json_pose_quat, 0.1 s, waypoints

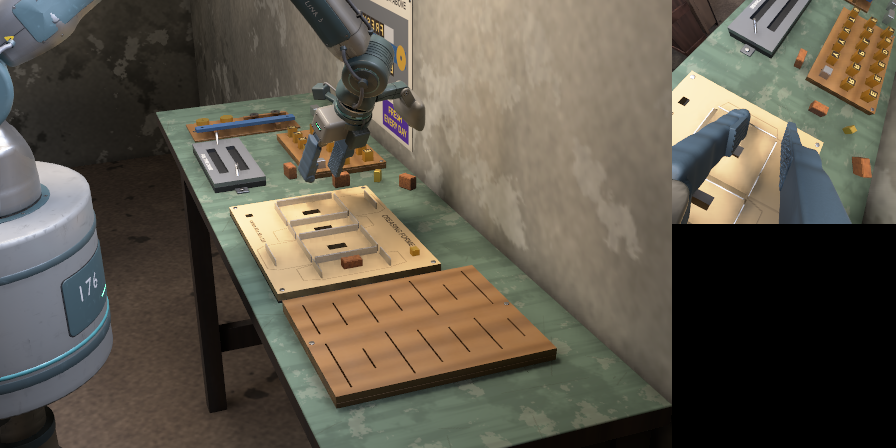R 473 397 57, -31 41 -86, 79 61 1, 43. Base. Camera 680 -1115 651, -12 90 -42, 99 12 -3
{"arm": {"position": [0.473, 0.397, 0.057], "rotation": [0.240, -0.423, -0.866, -0.121], "gripper": 0.043}, "base": [0.000, 0.000, 0.000]}

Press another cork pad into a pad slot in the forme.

{"arm": {"position": [0.483, 0.403, 0.056], "rotation": [0.252, -0.485, -0.823, -0.154]}}
